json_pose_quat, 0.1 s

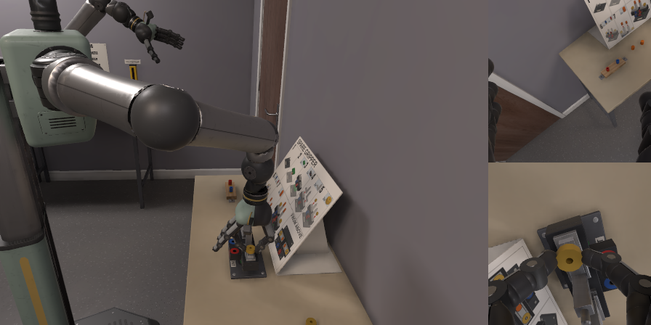R 428 -439 107, -2 3 -100, -82 57 3, 19, tips 0 -19 144, 23 88 140, 0 17 145, -23 86 142. L 449 308 527, 61 -56 -57, -79 -48 -38, 126, tips 0 76 145, 23 -74 147, 0 -74 147, -23 -74 147. Camera 77 -1025 657, 44 80 -41, 88 -47 3
{"right": {"position": [0.428, -0.439, 0.107], "rotation": [0.001, 0.461, -0.887, -0.016], "gripper": 0.019, "thumb": [0.000, -0.019, 0.144], "index": [0.023, 0.088, 0.140], "middle": [0.000, 0.017, 0.145], "ring": [-0.023, 0.086, 0.142]}, "left": {"position": [0.449, 0.308, 0.527], "rotation": [0.061, 0.727, -0.505, 0.462], "gripper": 0.126, "thumb": [0.000, 0.076, 0.145], "index": [0.023, -0.074, 0.147], "middle": [0.000, -0.074, 0.147], "ring": [-0.023, -0.074, 0.147]}}

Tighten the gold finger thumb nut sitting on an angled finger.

{"right": {"position": [0.428, -0.439, 0.108], "rotation": [-0.001, 0.241, -0.970, -0.021], "gripper": 0.005, "thumb": [0.000, -0.018, 0.144], "index": [0.023, 0.089, 0.140], "middle": [0.000, 0.015, 0.145], "ring": [-0.023, 0.089, 0.140]}, "left": {"position": [0.449, 0.307, 0.528]}}
